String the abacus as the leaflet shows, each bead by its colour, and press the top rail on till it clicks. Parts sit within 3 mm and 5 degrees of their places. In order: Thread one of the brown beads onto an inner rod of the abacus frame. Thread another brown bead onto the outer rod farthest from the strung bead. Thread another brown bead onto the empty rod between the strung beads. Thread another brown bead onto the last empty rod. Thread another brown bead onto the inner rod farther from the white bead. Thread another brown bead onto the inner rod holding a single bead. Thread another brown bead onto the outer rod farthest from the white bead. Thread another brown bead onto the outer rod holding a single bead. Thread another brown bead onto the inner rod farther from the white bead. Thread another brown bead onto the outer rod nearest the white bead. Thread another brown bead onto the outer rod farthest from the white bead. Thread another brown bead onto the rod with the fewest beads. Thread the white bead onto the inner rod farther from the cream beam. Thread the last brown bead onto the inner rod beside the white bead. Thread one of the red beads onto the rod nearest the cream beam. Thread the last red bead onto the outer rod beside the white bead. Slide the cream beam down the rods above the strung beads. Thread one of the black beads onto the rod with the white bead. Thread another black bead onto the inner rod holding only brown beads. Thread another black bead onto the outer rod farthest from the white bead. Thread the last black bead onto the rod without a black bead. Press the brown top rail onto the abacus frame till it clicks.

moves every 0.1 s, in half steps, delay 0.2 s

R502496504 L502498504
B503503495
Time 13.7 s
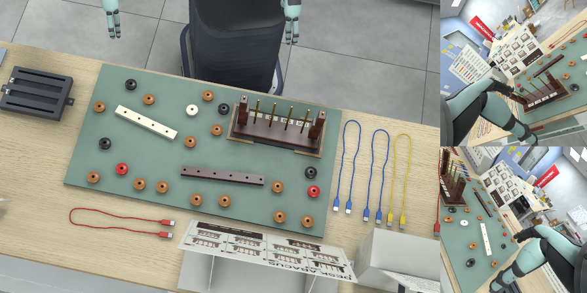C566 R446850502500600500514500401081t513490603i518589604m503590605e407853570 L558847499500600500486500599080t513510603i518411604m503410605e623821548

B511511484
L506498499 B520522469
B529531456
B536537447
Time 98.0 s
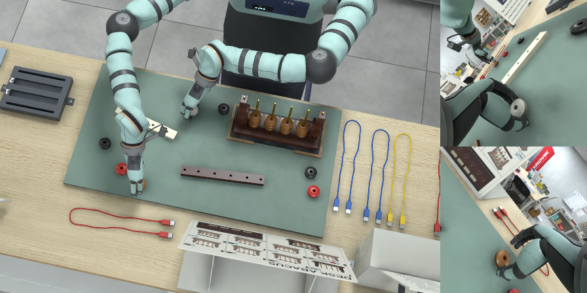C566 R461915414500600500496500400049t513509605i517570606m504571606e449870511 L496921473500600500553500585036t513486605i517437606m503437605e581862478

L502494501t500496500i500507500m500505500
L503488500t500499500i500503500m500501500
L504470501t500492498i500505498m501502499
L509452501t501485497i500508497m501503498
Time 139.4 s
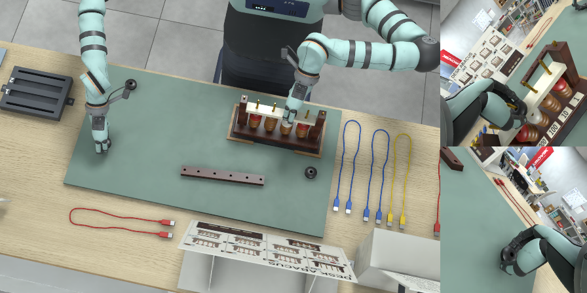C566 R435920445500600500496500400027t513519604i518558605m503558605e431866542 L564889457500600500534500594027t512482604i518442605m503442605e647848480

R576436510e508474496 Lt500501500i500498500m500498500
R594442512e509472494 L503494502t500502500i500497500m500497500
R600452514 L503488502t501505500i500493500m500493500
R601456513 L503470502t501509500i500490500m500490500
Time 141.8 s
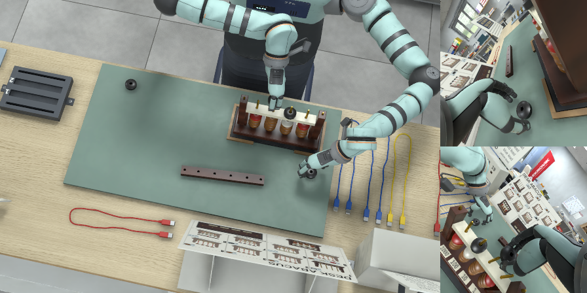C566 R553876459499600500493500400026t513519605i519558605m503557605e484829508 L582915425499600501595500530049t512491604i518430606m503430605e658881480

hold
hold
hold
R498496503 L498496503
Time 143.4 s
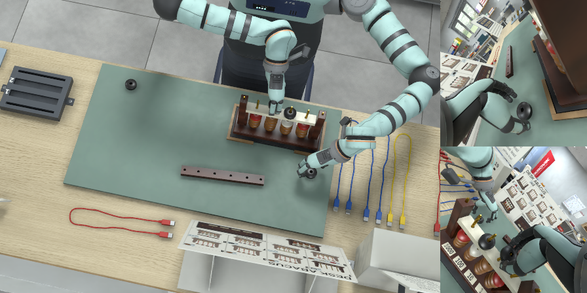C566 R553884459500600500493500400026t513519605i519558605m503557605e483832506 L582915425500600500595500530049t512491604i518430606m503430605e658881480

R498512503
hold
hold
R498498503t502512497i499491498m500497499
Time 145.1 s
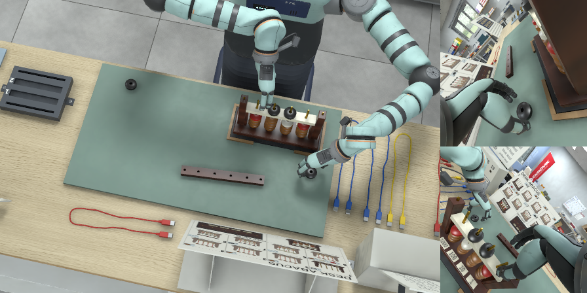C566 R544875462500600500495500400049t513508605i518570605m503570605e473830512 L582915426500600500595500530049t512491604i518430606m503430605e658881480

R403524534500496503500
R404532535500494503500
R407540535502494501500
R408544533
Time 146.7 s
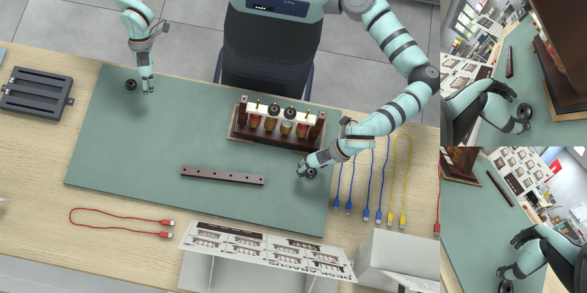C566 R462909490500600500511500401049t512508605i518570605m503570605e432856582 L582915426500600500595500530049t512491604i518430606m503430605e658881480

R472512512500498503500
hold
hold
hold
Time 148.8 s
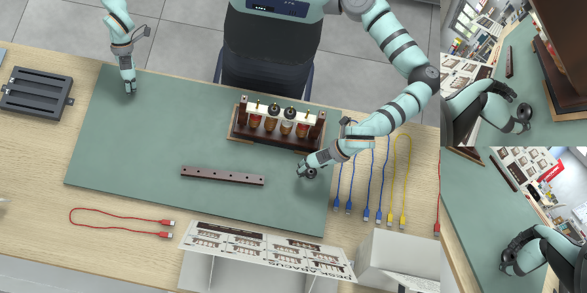C566 R451920494500600500513500401028t513517605i518557606m503559605e433856586 L582915426500600500595500530049t512491604i518430606m503430605e657881480

R510458500t501514497i500492497m500498499
R534444490t501519495i499489496m501496498
R561436479500502500500t501517496i499490497m501495498
R579438475m501491497
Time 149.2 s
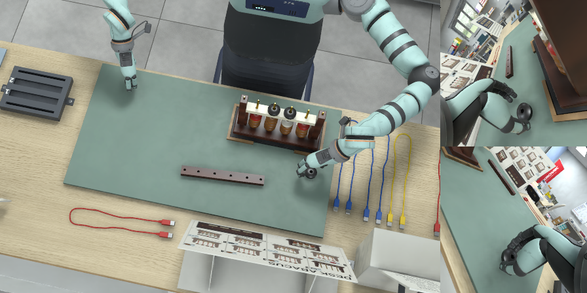C566 R453914493500600500513500401025t513519604i518554605m503559605e433856587 L581915426500600500595500530049t512491604i518430606m503430605e657881480

R586446472
R588450472
R588450472500502497500t501515496
R588450472
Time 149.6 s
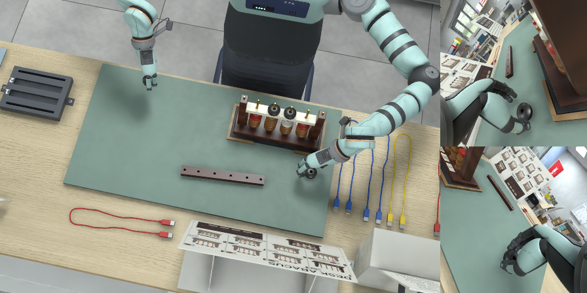C566 R470902487499600500512500401023t513520604i518553605m503559605e431855577 L582915425500600500595500530049t512491604i518430606m503430605e657881480

R587450473500502500500e512478400
R587450473
R588450472
R588452472498502499500
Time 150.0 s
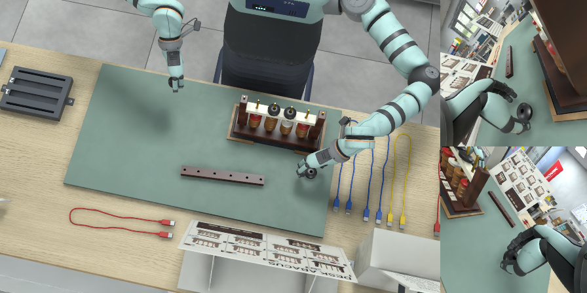C566 R489891480499600500510500401023t513520604i518553605m503559605e431852557 L581915425500600500595500530049t512491604i518430606m503430605e657881480

R587450473
R587450473
R587452473
R588454472498502499500
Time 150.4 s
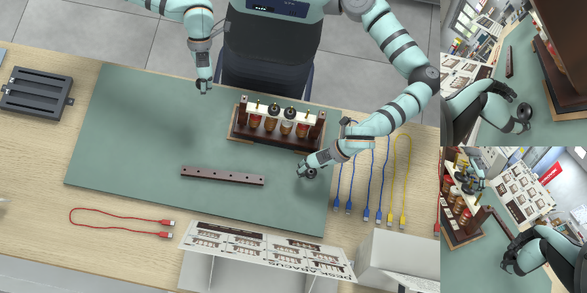C566 R508881473499600500509500400023t513520604i518553605m503559605e440844537 L582915425500600500595500530049t512491604i518430606m503430605e658881480

R591460471
R593478472498502499500
R590498473
R572512477
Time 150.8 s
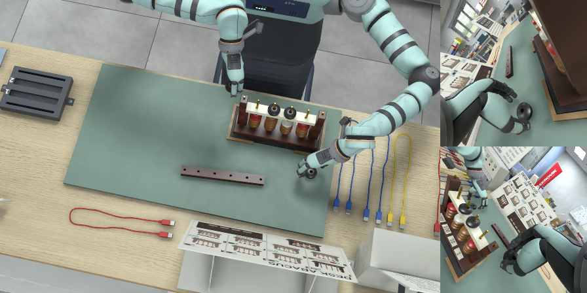C566 R528872467499600500508500400023t513520604i518553605m503559605e455836521 L582915425500600500595500530049t512491604i518430606m503430605e658881480

R549520483
R523514492
R504504501
hold
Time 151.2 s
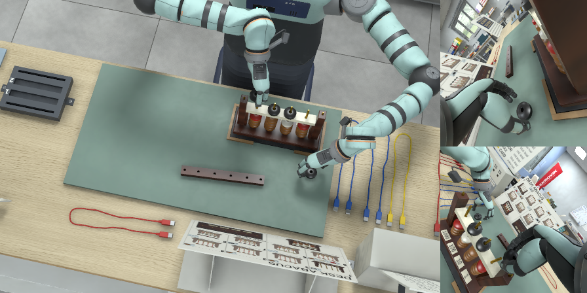C566 R543875461499600500508500400023t513520604i518553605m503559605e470834511 L582915425500600500595500530049t512491604i518430606m503430605e658881480

hold
hold
hold
hold
R496498502
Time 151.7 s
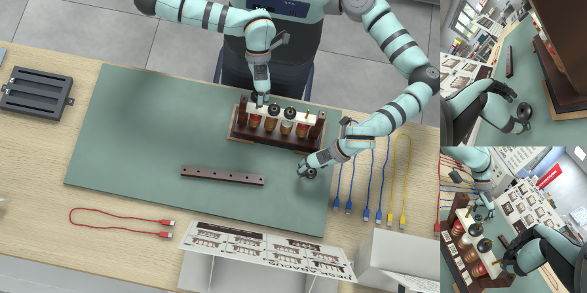C566 R543876461500600500508500400023t513520604i518553605m503559605e470834511 L582915425500600500595500530049t512491604i518430606m503430605e658881480

hold
hold
hold
R503500502 L499512502t500494500i500504500m500505500
R508502503 L500524500
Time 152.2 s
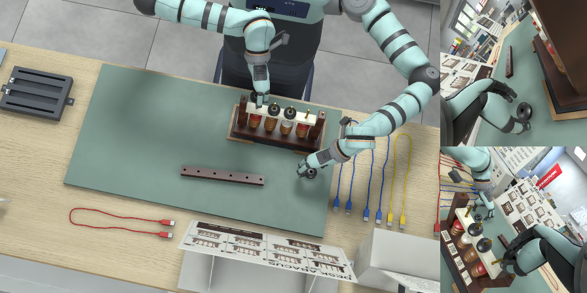C566 R542876461500600500508500400023t513520604i518553605m503559605e470834511 L582915425500600500595500530049t512491604i518430606m503430605e658881480

R508504503 L500522500t500494500i500504500m500505500
R505506503 L499514502t500496500i500505500m500505500
R500514503 L498506503t500496500i500505500m500505500
R498522503 Lt500496500i500506500m500505500
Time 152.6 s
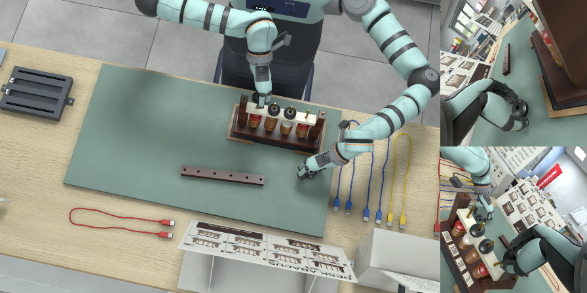C566 R544877461500600500508500400023t513520604i518553605m503559605e471834510 L582920425500600500595500530038t512486605i518434606m503435605e658884480

R498534503 Lt500496500i500506500m500505500
R498544503 Lt500496500i500507500m500505500
R499540502 Lt500501500i500501500m500503500
R499526502 Lt501493498i499505498m500501499
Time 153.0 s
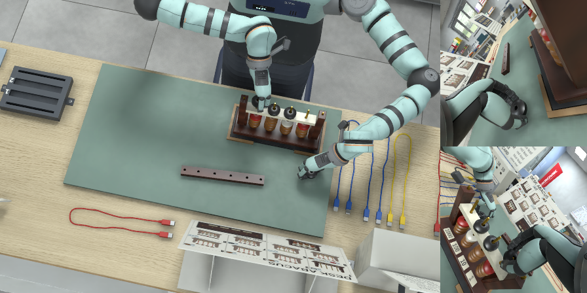C566 R544884461500600500508500400023t513520604i518553605m503559605e470836509 L582921425500600500595500530030t513483605i518440606m503441605e658884480

R498512503 Lt501486497i499508498m500503499
Ri500494498m500491496 Lt501481495i499511497m500504498
Lt501483496m501505498
Li500511497m501507498
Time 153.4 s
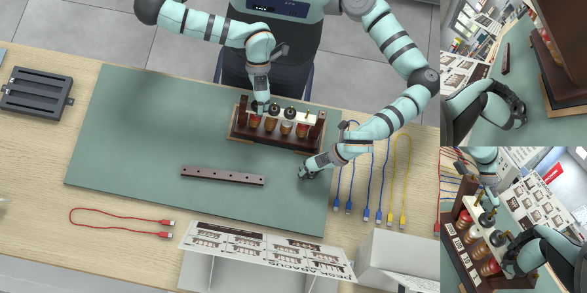C566 R544889461500600500508500400023t513520604i518553605m503559605e470839507 L582921425500600500595500530027t513481604i518442605m503441605e658884480

Rt500511498i500495499m500493498 L499494502
R499498502t500504500i500498500m500498500 L499478502
R499500502t500499500i500501500m500501500 L499456504500498500500
Ri500502500m500501500 L496432512500488500500
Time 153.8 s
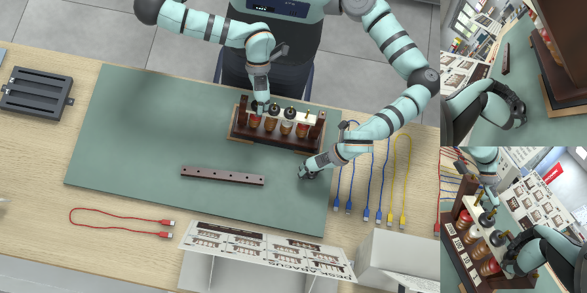C566 R544889461500600500508500400023t513520604i518553605m503559605e470839507 L582920425500600500595500530026t513481604i519442605m504442605e658884480

Rt500499500i500502500m500502500 L495414518500478500500
R499494504t500498500i500503500m500503500 L495406524500472500500
R499488504t500495500i500507500m501506500 L495406528500470500500
R499472502t500494500i500510500m501506500 L491408530500468500500
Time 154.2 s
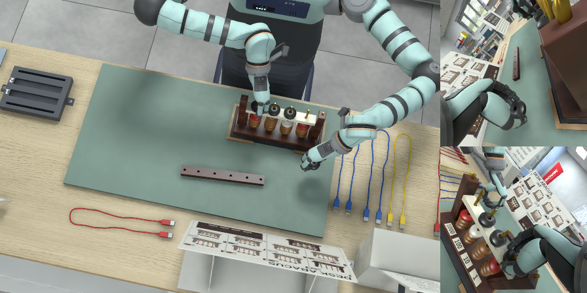C566 R544890461500600500508500400028t513518605i518555605m503561605e470840507 L581905427500600500591500541026t513481604i519443605m504442605e659877480

R497456500500502500500i500509500m501504500 L491410533500466500500
R489438488500504500500 L489418546500466500500
R480428469500504500500 L486428558500468500500
R466454447500506500500 L481446572501468498500
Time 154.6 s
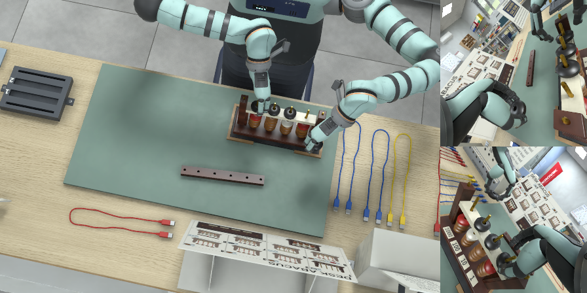C566 R544883461500600500507500400041t513512605i518565605m504567605e470837508 L580885434500600500578500563026t513481604i519443605m504442605e660864483

R455494429500508500500i499501500 L481464579503468500500
R453530425500508500500 L482482571502474501500
R457554433497508500500 L488496552500482500500
R463568442497508500500 L494498530500490500500
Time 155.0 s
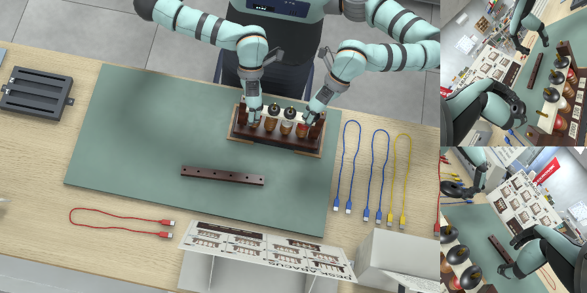C566 R536876448500600501502501400042t513512605i518566605m504567605e470837508 L576875450500600500561500580026t513481604i519443605m504442605e660853486

R468576448497510500500
R472580453497508500500
R471582455498508499500e499550480
R471584455498508499500
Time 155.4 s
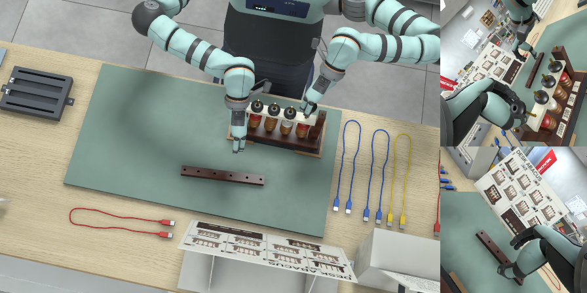C566 R528892434500600500495500400043t513512605i517567605m504567605e468847503 L575876455500600499555501583026t513481604i519443605m504442605e660850488

R472580456497508500500
R478568465499506502500
R483548476500504500500
R491526489
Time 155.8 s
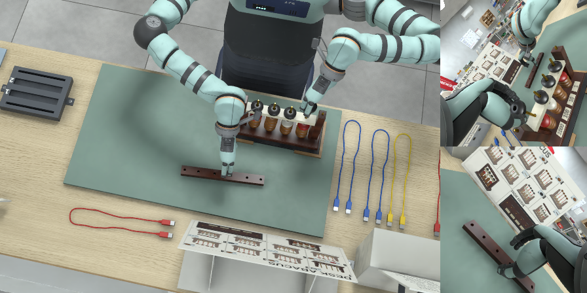C566 R521910424500600501489501401043t513511605i517567605m504567605e469858499 L575876455500600499555500583026t513481604i519443605m504442605e660850488

hold
hold
hold
hold
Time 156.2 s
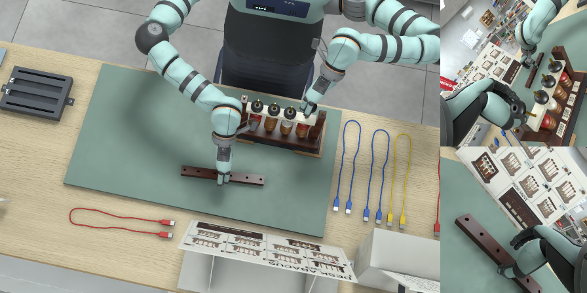C566 R520915422500600501488501401043t513511605i517567605m504567605e470863498 L575876455500600499555500583026t513481604i519443605m504442605e660850488

hold
L498498503
hold
L498496503
hold
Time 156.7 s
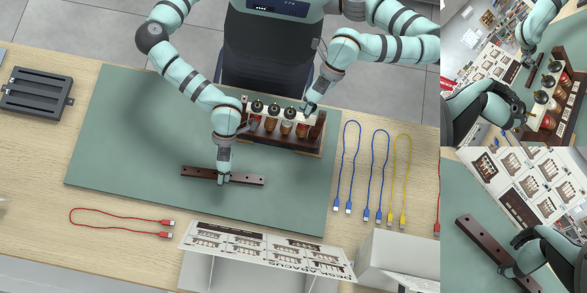C566 R520915422500600501488501401043t513511605i517567605m504567605e470863498 L575876455500600500555500583026t513481604i519443605m504442605e660850488

Lt502483496
hold
L499502502
L499510502
L499516502
L499520502500500500500
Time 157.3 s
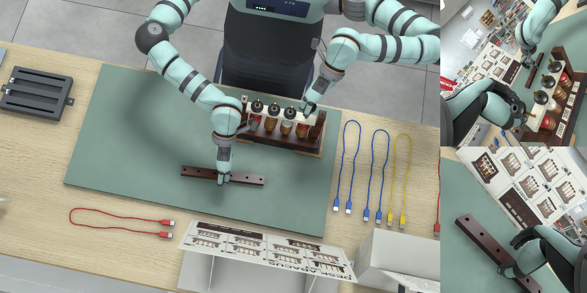C566 R520915422500600501488501401043t513511605i517567605m504567605e470863498 L575876455500600500555500583026t513481604i519443605m504442605e659850487

L499530504
L500542503
L499542502
L499532502
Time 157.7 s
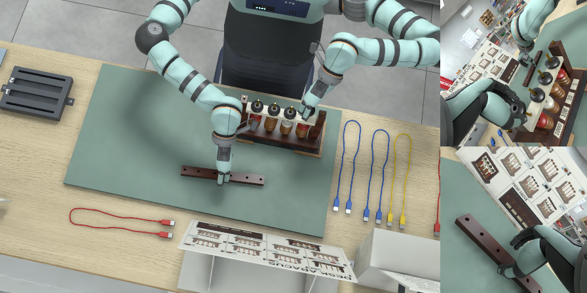C566 R520915422500600501488501401043t513511605i517567605m504567605e470863498 L575882455500600500555500583026t513481604i519443605m504442605e660852487

L500520503
hold
hold
L498496503
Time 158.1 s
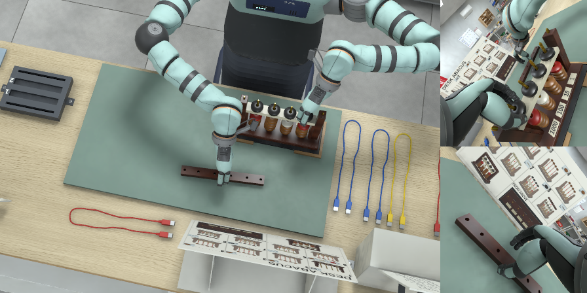C566 R520915422500600501488501401043t513511605i517567605m504567605e470863498 L575890455500600500555500583026t513481604i519443605m504442605e661856486

hold
R498504503t500505500i500495500m500495500 Lt501492498i499505499m500504499
R498518503498502499500 L499498502t499500500i500501500m500501500
R498524503t500505500m500495500 Lt500501500i500499500m500499500
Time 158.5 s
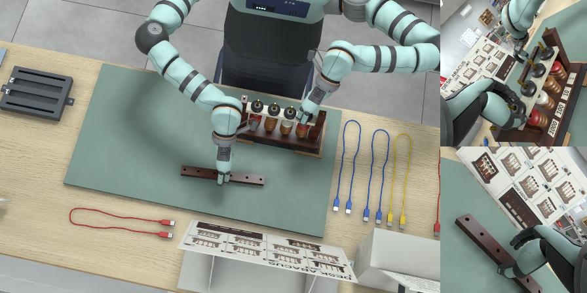C566 R520915422500600501488501401043t513511605i517567605m504567605e469863498 L575890455500600500555500583026t513481604i519443605m504442605e661856486

R498520503t500505500i500496500m500495500 Lt500501500i500498500m500498500
R500512503t500504500i500496500m500495500 L500496503t500501500i500497500m500497500
R500502503t499504500i500496500m500495500 L500492503t500502500i500497500m500497500
Rt499505500i500496500m500495500 L500482503t500508500i500492500m500492500
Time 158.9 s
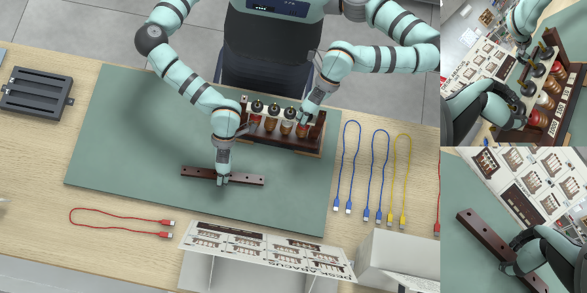C566 R520920422500600500487500401032t513517605i517561605m504561605e469865498 L575890455500600500555500583029t513483605i519441605m503440606e661856486

Rt500505500i500496500m499500500 L499470502t500508500i499491500m500491500
Rt500501500i500496500m500501500 L506452502500498500500
Rt500504499i500499500m500498499 L519432504500494500500i499496500
Rt501511497i500495499m500495499 L542434503500490500500
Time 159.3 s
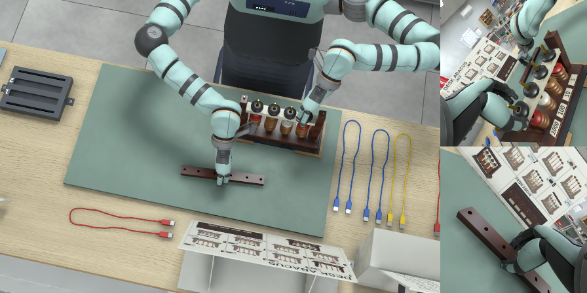C566 R520921422500600500487500401024t513521605i517557605m504557606e469865497 L575887455500600500555500583043t513489605i519434605m503433606e661854486

R500492503t501518495i500491497m500493498 L569456500500488500500
R500482503t501518495i500489497 L586476499500486500500
R500466503t501518495m500493498 L592484499501486498500
R506446509 L592482499501484498500
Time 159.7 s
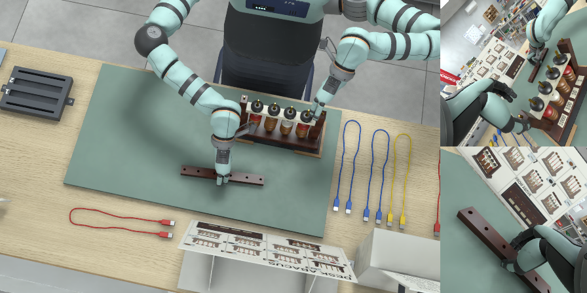C566 R520920422500600500487500401022t513522604i517556605m503557605e469865497 L584875454499600500550500587049t513491605i518430605m503430606e666850493

R519426521500502500500i499489497 L588474501500484500500
R533418533m501492497 L575470501498486499500
R545422544500504500500e523446506 L556472500500490497500
R550430550 L532480500501494498500
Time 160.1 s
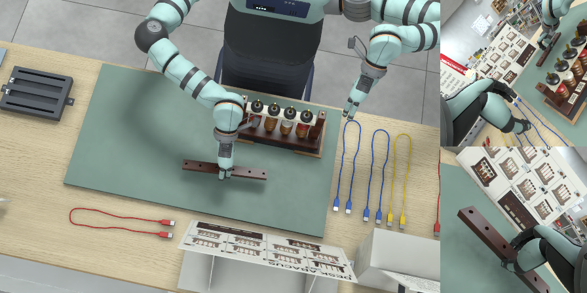C566 R522910424500600500487500401021t513523605i518556605m503557606e470860498 L604871454499600500539500592049t513491605i518430605m503430606e677851507

R554432552502502501500 L512490501
R554434552502504501500
R554432552500504500500
R557432555501504498500 L498496503
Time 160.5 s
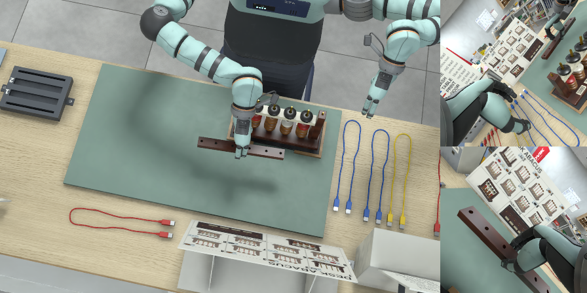C566 R533894434500600500485500401021t513523605i517556605m504556605e474847500 L613867453499600500535500594049t513491605i518430605m503430606e680851512

R557434555
R558442556500502500500
R561452560500504500500
R558464556
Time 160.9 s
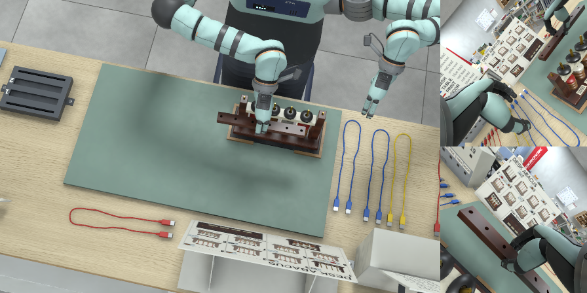C566 R546880445500600500482500402021t513523605i517556605m504556605e483836503 L613867453500600500535500594049t513491605i518430605m503430606e680851512

R548480546500502500500
R528496530
R510504514
R499504504
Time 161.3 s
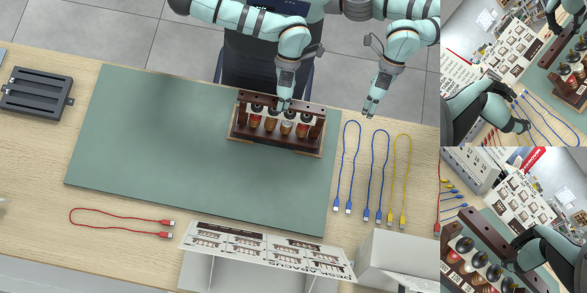C566 R558873456500600499480499402021t513523605i517556605m504556605e493827507 L613867453500600500535500594049t513491605i518430605m503430606e680851512

hold
R498498503
hold
hold
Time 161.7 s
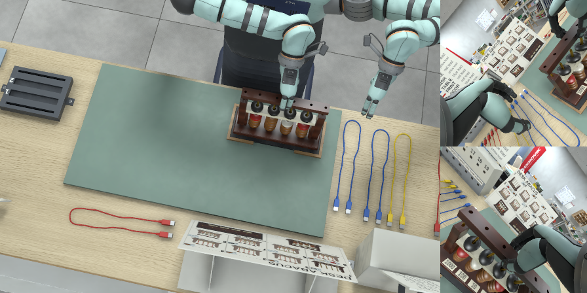C566 R560874457500600500480500402021t513523605i517556605m504556605e494827507 L613867453500600500535500594049t513491605i518430605m503430606e680851511

R498506503
R495514504499500502500
R495514504
R498510503
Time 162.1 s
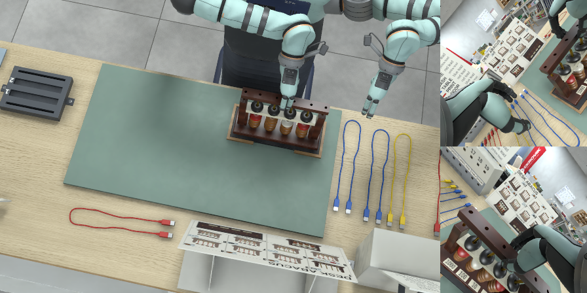C566 R560875458500600500480500402021t513523605i517556605m504556605e494827507 L613867453500600500535500594049t513491605i518430605m503430606e680851512

R498508503
R498508503
R499506502
R499504502
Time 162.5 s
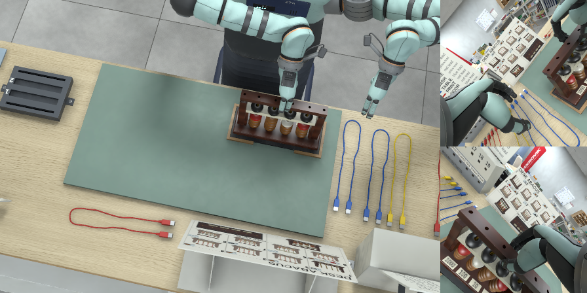C566 R559878458499600499480499402021t513523605i517556605m504556605e493828506 L613867453500600500535500594049t513491605i518430605m503430606e680851512

R498502503
hold
hold
hold
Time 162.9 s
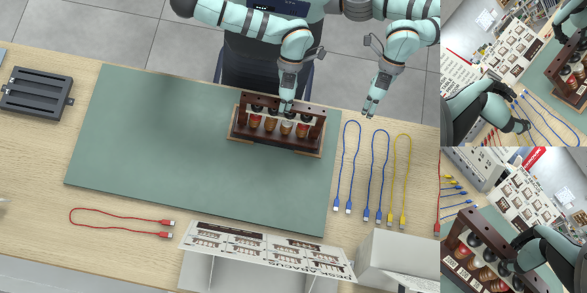C566 R559880458499600499480499402021t513523605i517556605m504556605e493829506 L613867453500600500535500594049t513491605i518430605m503430606e680851512

R499504502t503529488i500482493m500489496
R499512502t506541477i500472487m500484493
R498512503t506543474i499471485m500483492
R498516503t506543474i499470485m500482492
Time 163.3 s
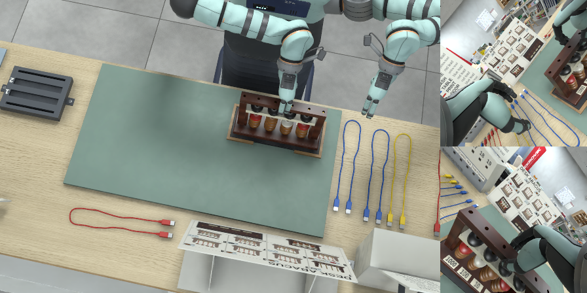C566 R559881458499600499480499402020t513523605i517555605m504556605e493829505 L613867453500600500535500594049t513491605i518430605m503430606e680851512

R497518500m501482492
R497520500t507543473i499471485
hold
hold
